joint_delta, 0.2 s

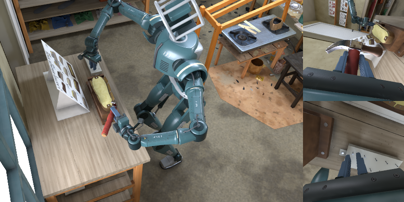R joints 106 58 -123 104 -87 69 14, 447 -304 54, 1 -1 -100, 50 -86 1, 16. L joints 75 71 -83 89 -3 63 173, 489 237 254, 15 -99 -2, 0 2 -100, 30. Torso joints 353. Base. Camera 763 1140 1476, -30 -57 -77, -91 40 7

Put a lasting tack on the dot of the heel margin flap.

R480499503503475480513500 L499500501500502501499470 B500500500
